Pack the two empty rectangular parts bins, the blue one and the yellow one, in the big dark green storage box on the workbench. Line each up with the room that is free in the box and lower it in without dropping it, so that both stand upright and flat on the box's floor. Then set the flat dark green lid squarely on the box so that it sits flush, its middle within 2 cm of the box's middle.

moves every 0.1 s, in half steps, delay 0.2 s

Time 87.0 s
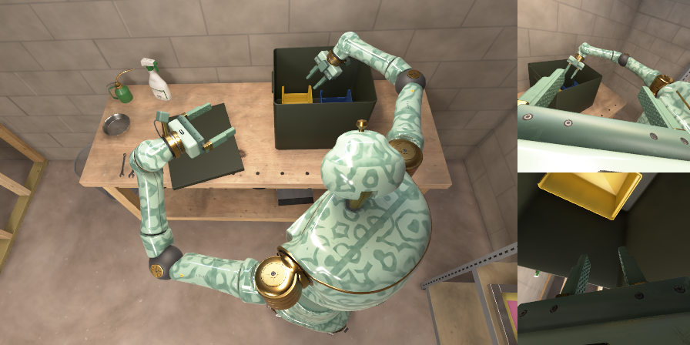C561 R543745491440579492547527416043e620697437 L470663384579507560561492421110e429709297

R513466460481526515500
R520464452480526513500
R526462443478526511500
R530462436478526511500
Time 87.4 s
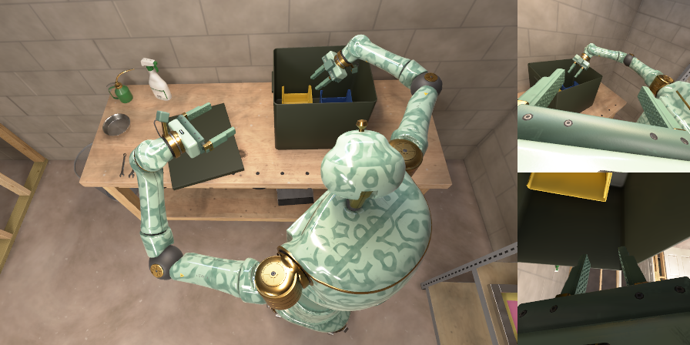C561 R546738482430571493526517405043e633696431 L470663384580507560561492421110e429709297

R535464428480526511500
R535476430483524508500
R529498446487518505500
R519510467491512504500e530506469
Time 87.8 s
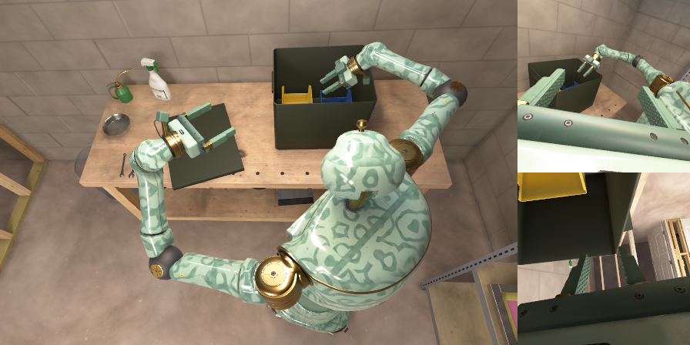C561 R553731467425566498506504400043e648695419 L470663384580507560561492421110e429709297

R507508486e513506485
Re503504497
R500500500
hold
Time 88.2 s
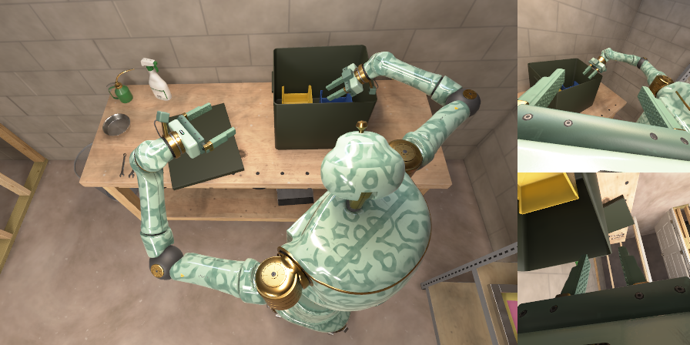C561 R556732463423564500500500400043e652696414 L470663384579507560561492421110e429709297

hold
R501520498500504500500
R502540500
R502548500500502500500
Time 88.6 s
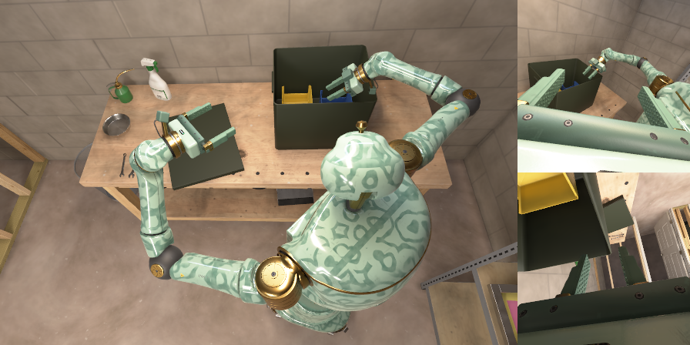C561 R556734463423564500499500400043e652696414 L470663384579507560561492421110e429709297

R502550500
R501546498
R500534498
R500518500
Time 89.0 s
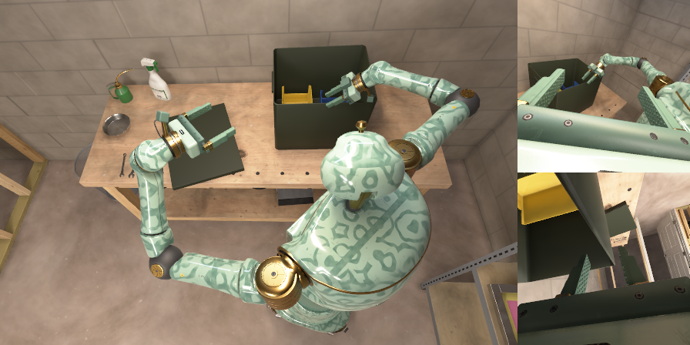C561 R556745463423564501498499400043e652697415 L470663384579507560561492421110e429709297

hold
hold
R500498498502500500460
R500500498502500500460
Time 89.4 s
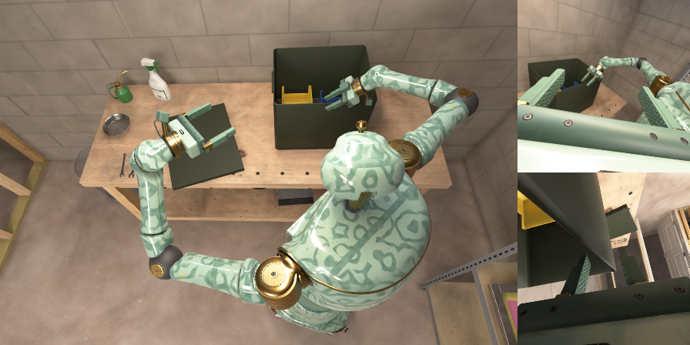C561 R556747463423564501498499400043e652697415 L470663384579507560561492421110e429709297

R502500500500500500470
hold
R503498505
R508498515
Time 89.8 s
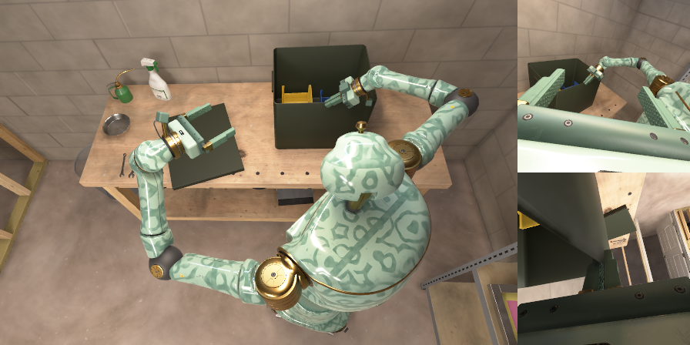C561 R556747462423564500499500400004e652697415 L470663383579507560561492421110e429709297

R510498526500500500500
R514498536500500500500
R518496543500498500500
R522496552501498498500
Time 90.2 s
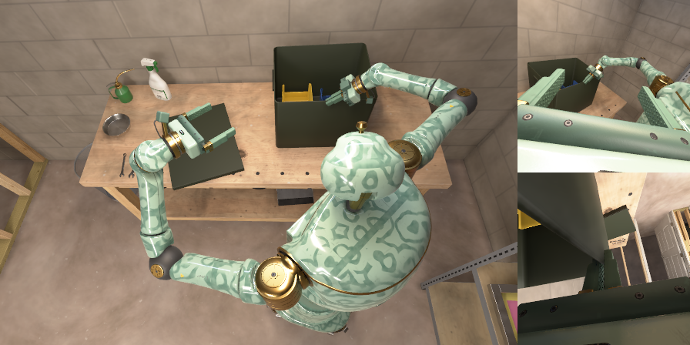C561 R558747466423564499501499400004e650697417 L470663384579507560561492421110e429709297

R521496557501498498500
R520494553501500498500
R518494543501502498500
R512498524501502498500
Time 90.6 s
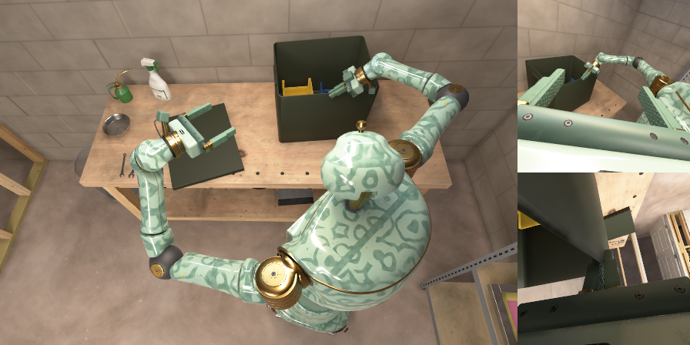C561 R562747478423564495506499400004e645698422 L470663384579507560561492421110e429709297

R506502509501504498540
hold
hold
hold
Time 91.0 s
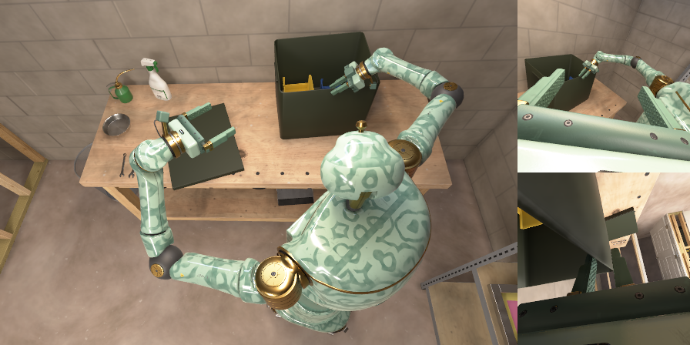C561 R563747481423564496505500400044e644698423 L470663384579507560561492421110e429709297

R500500500500500500500
R500500498
hold
hold
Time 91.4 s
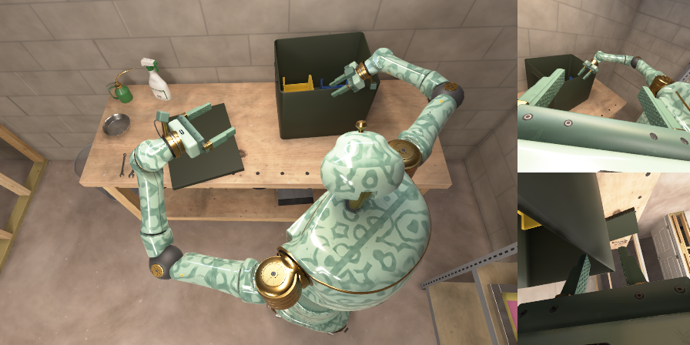C561 R563747481423564496505500400044e644698423 L470663384579507560561492421110e429709297

R502500500
R502496500 L497500497
R500476500 L484508485497496505500
R498452499 L465520471492492510500
R493436496506496501500 L442530454487490513500
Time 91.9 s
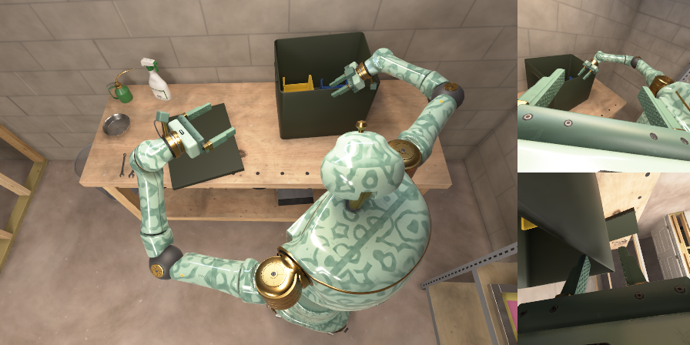C561 R563746481424564496505500400044e644698423 L469663383579507561561492421110e428709295

R482432494514490499500 L425538443484486518500
R455448494522482497500 L417542441483482522500
R430470491526478498500 L413544442481482525500
R413484489528478498500 L407544445482480527500
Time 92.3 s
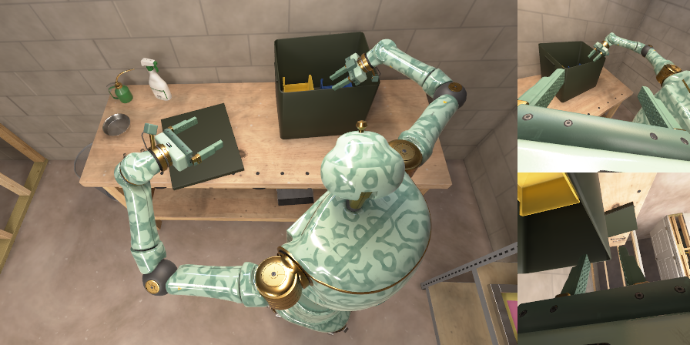C561 R560733480424565497510507401044e643696423 L455671373571523566569492428110e426705280

R407494487530478497500 L406540448482480527500
R404500483530476497500 L403536446484478526500
R403504481530476495500 L403534446486478528500
R404508483530478495500 L402530449488476527500
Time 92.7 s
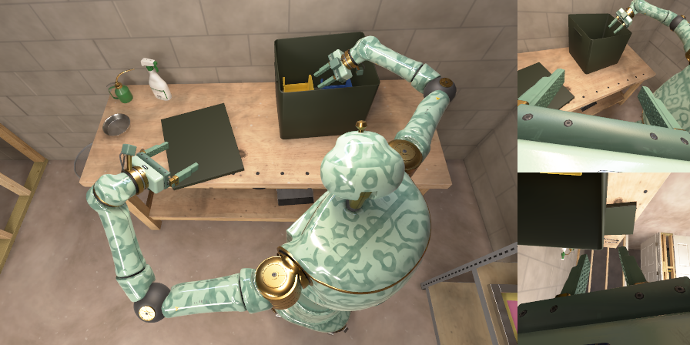C561 R541731477426567498528528408044e634696430 L435680361554544572580498441110e427699267

R406512485530478497500e441498530 L398528450488476527500
R408514484530476497500e435494529 L398524450490476529500
R412514483530476495500 L396520450492474528500
R416516482530478495500 L394518449494472528500
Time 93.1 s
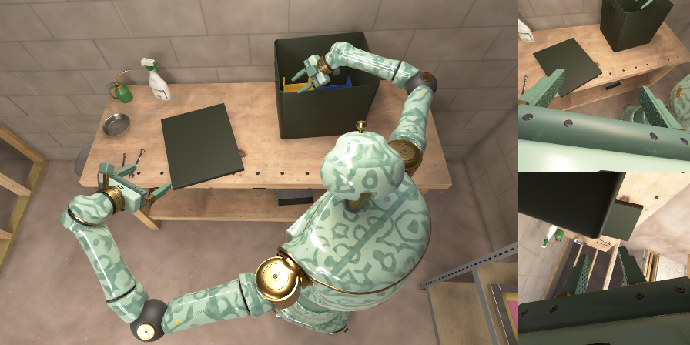C561 R520733474428569501544546423044e621696437 L412687350530559575589511455110e429696258

R420518484530478495500 L396514448496470526500
R425520487529478493500 L398514448498470525500
R429520486529478493500 L397514446500470525500
R433520485530476495500 L397514444502470524500
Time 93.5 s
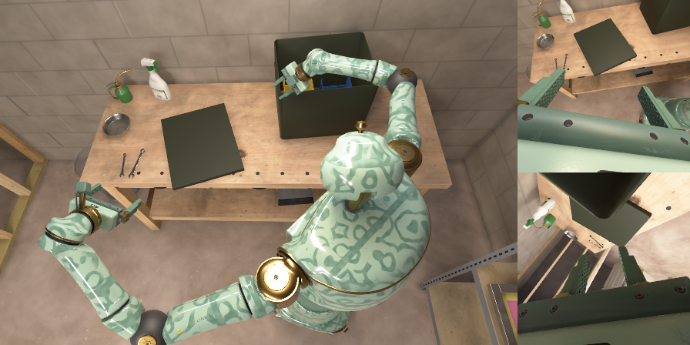C561 R502737470430572504558560445044e606697441 L389691338502566575593527474110e431695253

R437520486530476495500 L400514441502468524500
R440520487529478493500 L405514436502468524500
R442520487529478493500 L409516433503468522500
R445522486529478493500 L414520430503468520500
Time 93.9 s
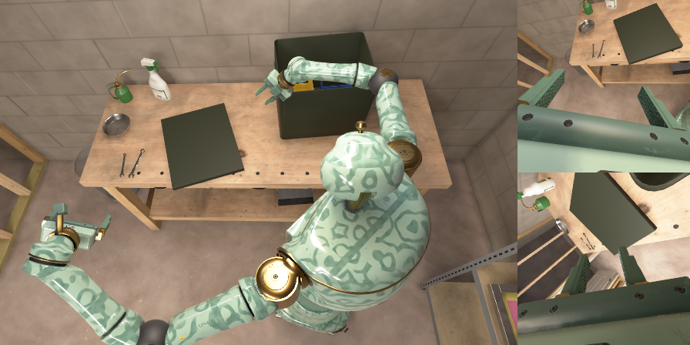C561 R487742466432573508569566470044e592698442 L367694325473563573590544495110e434696247

R448522487529478491500 L424522429501470520500
R452522488529478491500 L444518437502476516500
R454522488529476491500 L466512452502482510500
R457522490529476491500 L483506473501490506500
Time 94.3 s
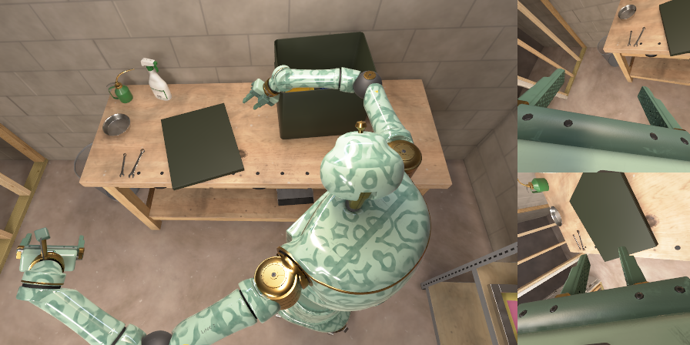C561 R474747463435575512575566498044e580700441 L349699309449557564581557515110e437697241

R459520491529478491500
R461520491526478490500e452500487
R463522490526478490500
R465520490528476489500
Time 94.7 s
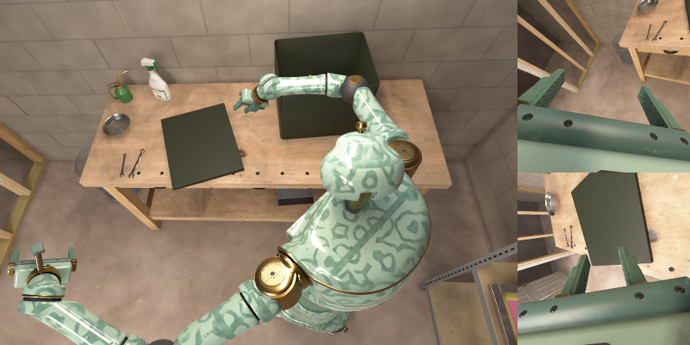C561 R465752461437576517577558525044e569702438 L346700304443554561578559520110e438696240

R465522490528476487500
R467520491526478488500
R467520491526478488500
R467520491526476488500
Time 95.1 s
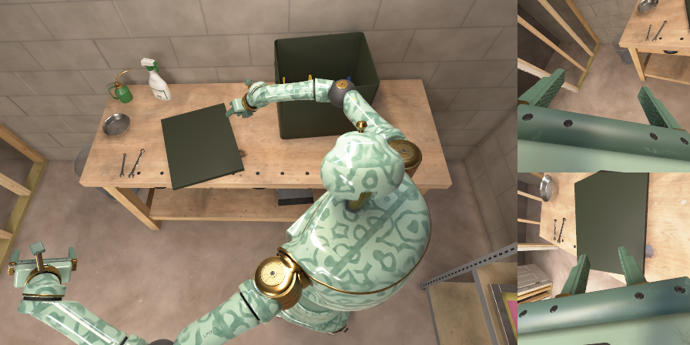C561 R456757459440577522575544550044e559703434 L346700304443554561578559520110e438696239

R469518491525476486500
R469518491525476486500
R469518491523476484500
R469518491523476484500
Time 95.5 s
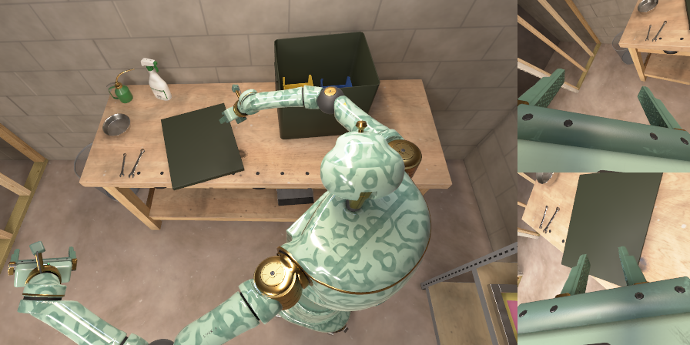C561 R449762457443578527567525570044e550705429 L346700304443554561578559520110e438696240

R472516492521478485500
R478512495516482488500
R485506495512486491500
R493504497507492494500
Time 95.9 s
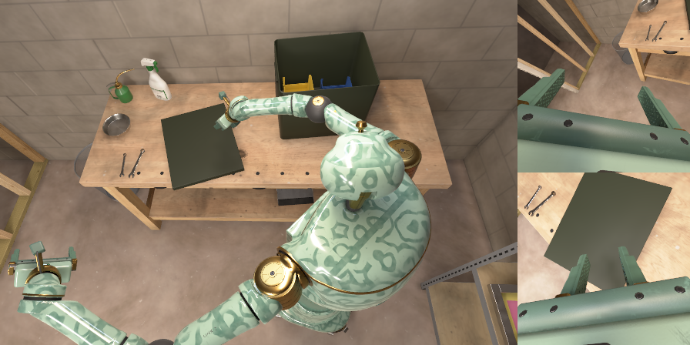C561 R442766455447579530555505583044e540708421 L346700304443554561578559520110e438696240

hold
hold
R502498500
hold
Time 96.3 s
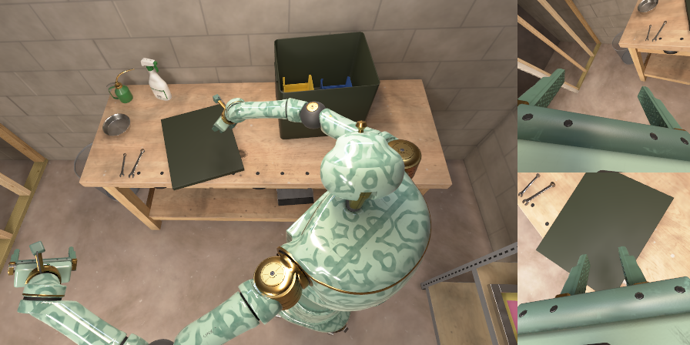C561 R441767454448580530550500586044e538708419 L346700304443554562578559520110e438696240

hold
L502500500
R500506500e500508500 L502506500e500506500
R502516500e500526502 L500514500e498518500
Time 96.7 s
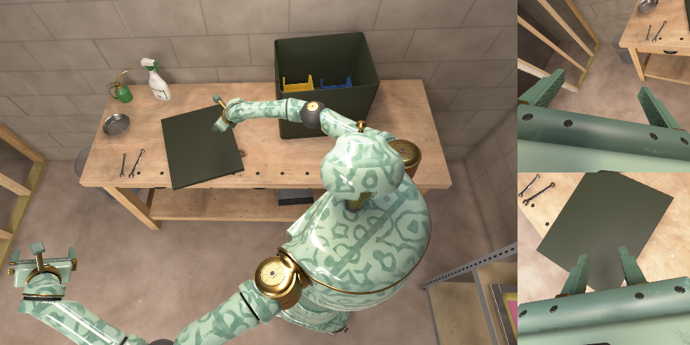C561 R441767454448580531551500586044e538708419 L346700304443554562578559520110e438696239

R502528500e503542503 L500524500e499530502
R500536500e502552501 L500536502e500534500
R500546500e500558500 L500544502e501536496
R500544500e500554502 L500544500e501536496
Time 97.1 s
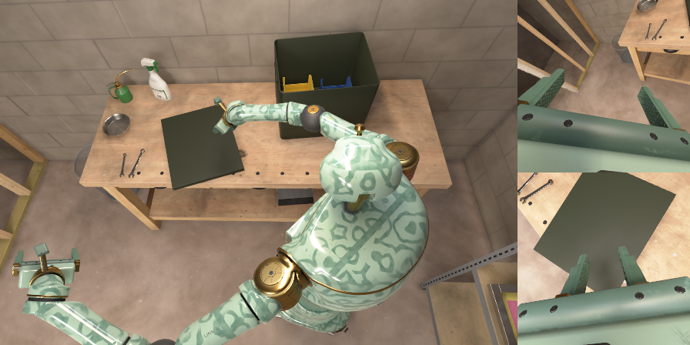C561 R441773454448580530551500586044e539717419 L346706305443554561578559520110e438702240

R502540500500500500500e501548504 L501538498e500536498
R502530500e501540506 L502530500e498534500
R502530500e501540506 L502528500e498530500
R500532500e501542506 L502530500e500530500
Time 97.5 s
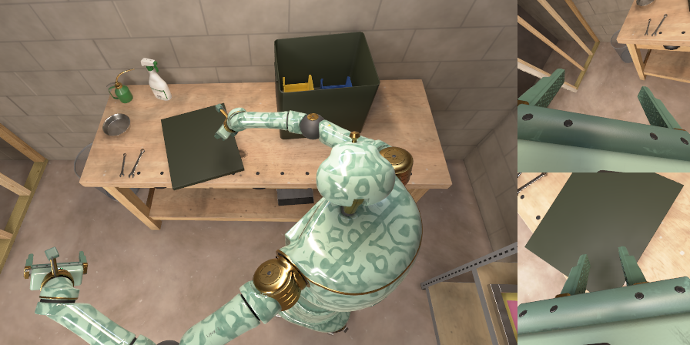C561 R441782455448580531551500586044e539727420 L346715305443554562578559520110e438710239

R500534500e501544506 L500534500e498534500
R500534498e501544506 L500534500e498534500
R500536498e501544506 L502534501e500532500
R502534500e502542508 L502530500e500532500
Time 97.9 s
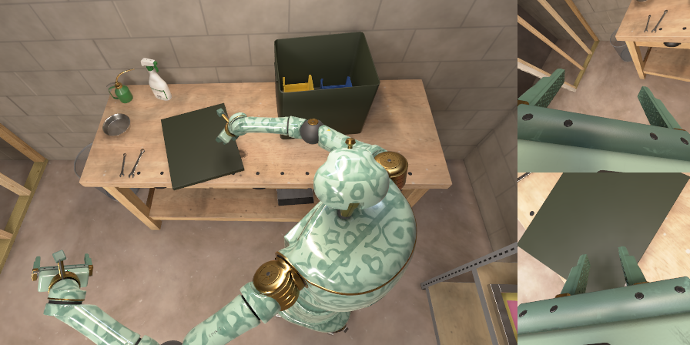C561 R441789455448580531551500586044e540737421 L346723305443554562578559520110e438717239

R502534500500500498500e502542508 L502532500e500530500
R500536500e502548508 L500538500e500534500
R500542500e502556510 L500540500e498540500
R500546500e504560509 L500544500e500540498
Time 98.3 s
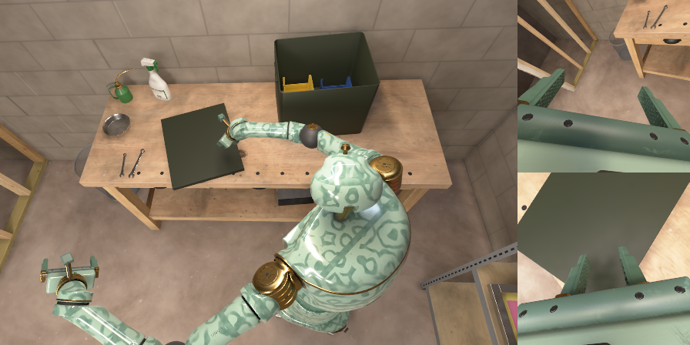C561 R441797454449580530551500586044e540747423 L346731305443554562578559520110e438724239

R502544500e504558509 L502542500e500540498
R501540498e504556509 L502540500e500538498
R500540498e502556508 L502542500e500534498
R500542500e502558508 L502540500e501532498
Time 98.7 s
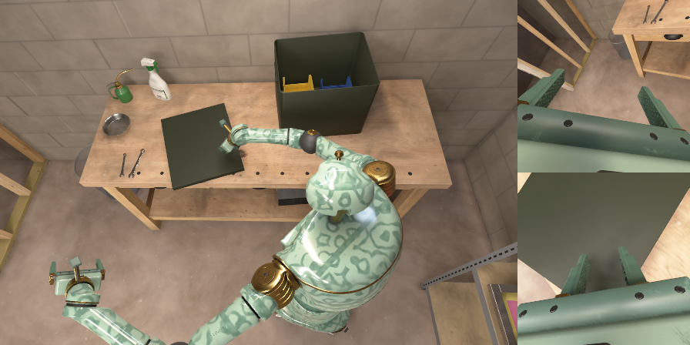C561 R441807454448580530551500586044e541760425 L346740305443554561578559520110e438733238

R500540500e502560508 L502540500e501532498
R502538500e502560508 L502538500e501532498
R502532500e502558508 L501530498e500530500
R500522498e501550506 L502520500e500524500
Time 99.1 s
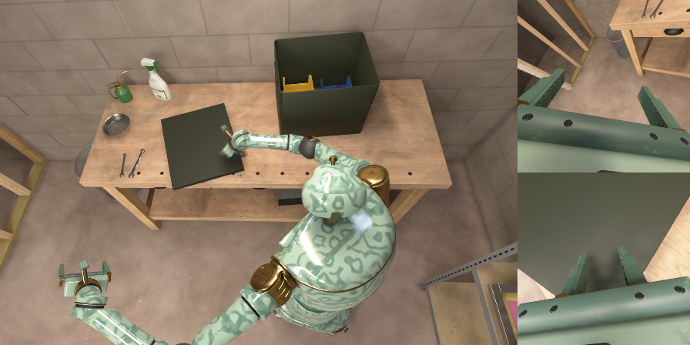C561 R441816455449580530551500586044e541773426 L346750305443554561578559520110e438740237

R500510498e500534500 L504510499e502510500
Re499516494 Le501500498
L501498498
R501500498
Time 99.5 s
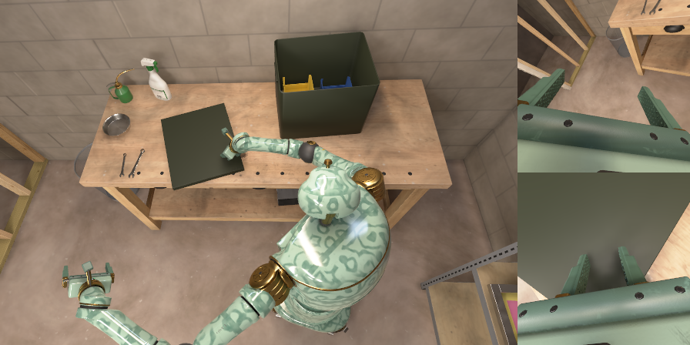C561 R441819455448580531551500586044e541781427 L346752305443554562578559520110e439743237

L500502500
hold
R502508501
R502520500
